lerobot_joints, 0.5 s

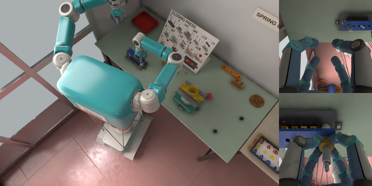R joints 79 24 -73 90 80 -88 -125, 432 -23 102, 1 -1 -100, -90 -44 0, 20, tips 0 -15 123, 17 0 123, 0 18 124, -16 0 123. L joints 97 48 -70 80 -78 99 -11, 523 187 304, 0 0 -100, 43 -90 0, 36, tips 0 25 123, 25 0 123, 0 -25 123, -24 0 123. Torso joints 415. Base. Camera -244 -427 1258, 33 23 -92, 45 -89 -6
{"right_j1.pos": 79.3, "right_j2.pos": 23.9, "right_j3.pos": -73.3, "right_j4.pos": 90.1, "right_j5.pos": 79.5, "right_j6.pos": -88.2, "right_j7.pos": -125.3, "right_grip.pos": 15, "right_thumb_x.pos": 0.0, "right_thumb_y.pos": -15.0, "right_thumb_z.pos": 123.4, "right_index_x.pos": 17.2, "right_index_y.pos": 0.0, "right_index_z.pos": 123.1, "right_middle_x.pos": 0.0, "right_middle_y.pos": 17.9, "right_middle_z.pos": 123.6, "right_ring_x.pos": -16.2, "right_ring_y.pos": 0.0, "right_ring_z.pos": 122.9, "left_j1.pos": 97.0, "left_j2.pos": 48.3, "left_j3.pos": -70.3, "left_j4.pos": 79.6, "left_j5.pos": -78.5, "left_j6.pos": 99.5, "left_j7.pos": -11.4, "left_grip.pos": 29, "left_thumb_x.pos": 0.0, "left_thumb_y.pos": 24.6, "left_thumb_z.pos": 123.2, "left_index_x.pos": 24.8, "left_index_y.pos": 0.0, "left_index_z.pos": 123.4, "left_middle_x.pos": 0.0, "left_middle_y.pos": -24.9, "left_middle_z.pos": 123.2, "left_ring_x.pos": -24.5, "left_ring_y.pos": 0.0, "left_ring_z.pos": 123.3, "t1.pos": 414.9, "forward.pos": 0.0, "left.pos": 0.0, "turn_left.pos": 0.0}

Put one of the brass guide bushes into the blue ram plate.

{"right_j1.pos": 78.8, "right_j2.pos": 23.8, "right_j3.pos": -73.6, "right_j4.pos": 89.7, "right_j5.pos": 79.0, "right_j6.pos": -87.7, "right_j7.pos": -125.5, "right_grip.pos": 21, "right_thumb_x.pos": 0.0, "right_thumb_y.pos": -19.4, "right_thumb_z.pos": 123.8, "right_index_x.pos": 21.6, "right_index_y.pos": 0.0, "right_index_z.pos": 123.4, "right_middle_x.pos": 0.0, "right_middle_y.pos": 22.4, "right_middle_z.pos": 123.9, "right_ring_x.pos": -20.5, "right_ring_y.pos": 0.0, "right_ring_z.pos": 123.4, "left_j1.pos": 96.9, "left_j2.pos": 48.3, "left_j3.pos": -70.3, "left_j4.pos": 79.6, "left_j5.pos": -78.5, "left_j6.pos": 99.5, "left_j7.pos": -11.4, "left_grip.pos": 29, "left_thumb_x.pos": 0.0, "left_thumb_y.pos": 24.8, "left_thumb_z.pos": 123.5, "left_index_x.pos": 24.9, "left_index_y.pos": 0.0, "left_index_z.pos": 123.7, "left_middle_x.pos": 0.0, "left_middle_y.pos": -25.1, "left_middle_z.pos": 123.5, "left_ring_x.pos": -25.1, "left_ring_y.pos": 0.0, "left_ring_z.pos": 123.5, "t1.pos": 414.9, "forward.pos": -0.1, "left.pos": 0.0, "turn_left.pos": 0.0}
